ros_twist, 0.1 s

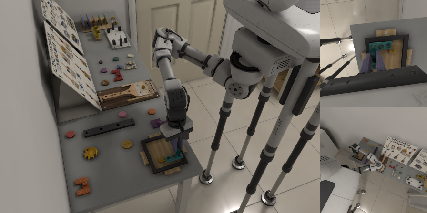R 558 61 57, 0 16 -99, 100 1 0, 14. Base. Camera 925 586 904, -34 -62 -70, -88 47 2

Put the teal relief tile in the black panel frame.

twist: {linear: {x: -0.001, y: -0.005, z: -0.031}, angular: {x: 0.00, y: 0.00, z: 0.04}}
gripper: {position: 0.000}
cmd_vel: {linear: {x: 0.000, y: 0.000}, angular: {z: 0.00}}
